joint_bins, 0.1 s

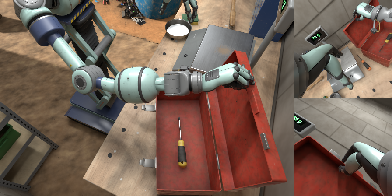R joints 59 24 -29 61 79 -8 -43, 855 -237 319, 89 21 -41, 37 18 91, 1, tips 16 33 123, 17 53 124, 7 45 63, -10 43 56. L joints 102 14 -79 96 -114 96 -102, 557 -30 326, 0 0 -100, -100 0 0, 96, tips 15 12 123, 21 -106 124, 4 -106 125, -13 -107 122. Torso joints 461. Camera 737 -658 803, -24 46 -85, 91 41 -4

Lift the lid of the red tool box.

124 127 136 136 105 122 146 49 127 124 128 127 136 128 128 127 129 128 127 130 128 128 128 128 128 128 128 255 128 128 128 128 128 128 128 128 128 128 128 128 128
